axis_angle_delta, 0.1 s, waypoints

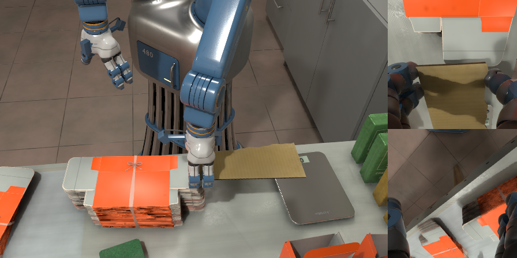R 443 66 252, 0 0 -100, 0 100 0, 115, tips 0 -72 116, 15 70 117, -15 70 117. L 485 408 165, 1 -2 -100, -73 -69 0, 71, tips 0 47 116, 15 -46 117, -15 -46 118. Camera 950 752 862, -56 -43 -71, -62 78 1

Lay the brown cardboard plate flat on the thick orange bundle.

right position: 0.0 0.0 0.0
left position: 2.9 -3.8 0.1; rotation: 0.56 0.30 0.77 2.0; gripper: 5.6; thumb: 0.0 -0.8 -0.1; index: 0.0 0.7 -0.1; middle: 0.0 0.7 -0.1
